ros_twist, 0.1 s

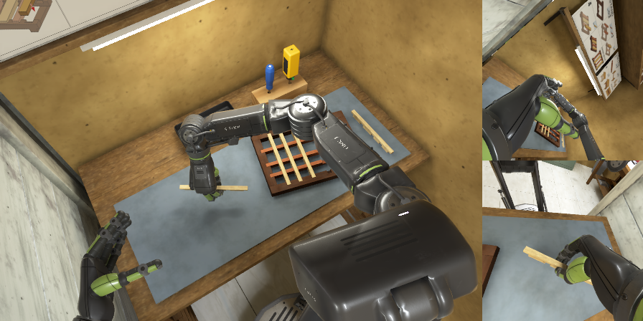R 490 -172 96, -3 -27 -96, -52 83 -21, 7, tips 15 35 124, 24 57 126, 7 57 125, -10 42 56, -22 42 51. L 387 108 479, -20 -98 8, -97 21 10, 96, tips 15 12 123, 21 -106 124, 4 -106 125, -13 -107 122, -28 -104 102. Base. Camera 95 140 1078, 35 -37 -86, -80 -60 -6

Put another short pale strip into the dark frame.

right_twist: {linear: {x: -0.042, y: -0.089, z: 0.001}, angular: {x: -0.36, y: -0.27, z: 0.52}}
right_gripper: {position: 0.000}
right_thumb: {thumb_x: 0.000, thumb_y: 0.000, thumb_z: 0.000}
right_index: {index_x: 0.000, index_y: 0.000, index_z: 0.000}
right_middle: {middle_x: 0.000, middle_y: 0.000, middle_z: 0.000}
right_ring: {ring_x: 0.000, ring_y: 0.000, ring_z: 0.000}
right_little: {little_x: 0.000, little_y: 0.000, little_z: 0.000}
left_twist: {linear: {x: 0.000, y: 0.000, z: 0.000}, angular: {x: 0.00, y: 0.00, z: 0.00}}
left_gripper: {position: 0.096}
left_thumb: {thumb_x: 0.000, thumb_y: 0.000, thumb_z: 0.000}
left_index: {index_x: 0.000, index_y: 0.000, index_z: 0.000}
left_middle: {middle_x: 0.000, middle_y: 0.000, middle_z: 0.000}
left_ring: {ring_x: 0.000, ring_y: 0.000, ring_z: 0.000}
left_little: {little_x: 0.000, little_y: 0.000, little_z: 0.000}
cmd_vel: {linear: {x: 0.000, y: 0.000}, angular: {z: 0.00}}
